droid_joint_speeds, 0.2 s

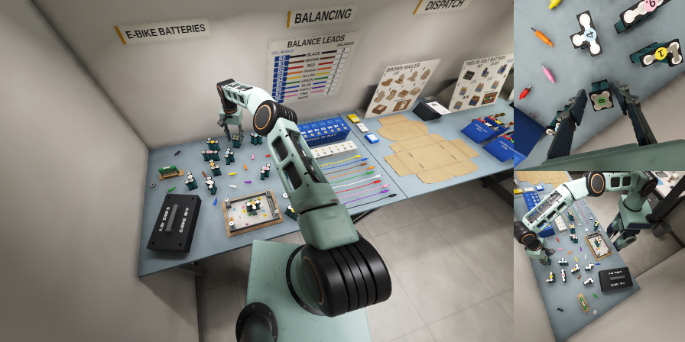R joints -19 80 34 35 -36 71 -135, 643 330 75, 0 0 -100, 11 99 0, 54. Torso joints 449. Base. Camera -9 142 753, 56 6 -83, 10 -99 0

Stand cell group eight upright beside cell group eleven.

[0.00, 0.00, 0.00, -0.01, 0.00, 0.00, 0.00, 0.79, 0.000, 0.000, 0.000, 0.00]
